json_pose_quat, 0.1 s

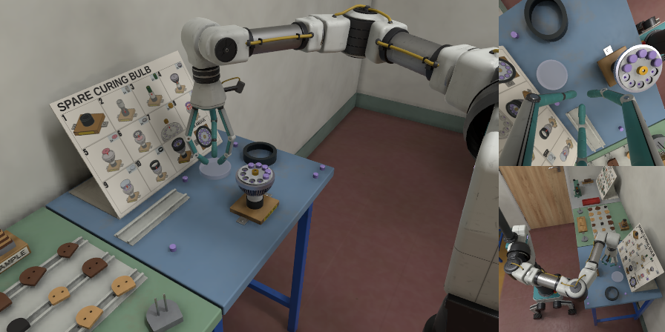R 621 -100 103, -5 3 -100, -52 86 4, 25, tips 0 -19 199, 17 9 199, -16 10 199. Base. Camera 100 528 644, 45 -69 -57, -83 -55 0
{"arm": {"position": [0.621, -0.100, 0.103], "rotation": [0.018, 0.269, -0.963, -0.018], "gripper": 0.025, "thumb": [0.000, -0.019, 0.199], "index": [0.017, 0.009, 0.199], "middle": [-0.016, 0.010, 0.199]}, "base": [0.000, 0.000, 0.000]}

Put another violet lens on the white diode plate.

{"arm": {"position": [0.673, -0.092, 0.068], "rotation": [0.004, 0.352, -0.936, -0.009], "gripper": 0.026, "index": [0.017, 0.009, 0.200]}}
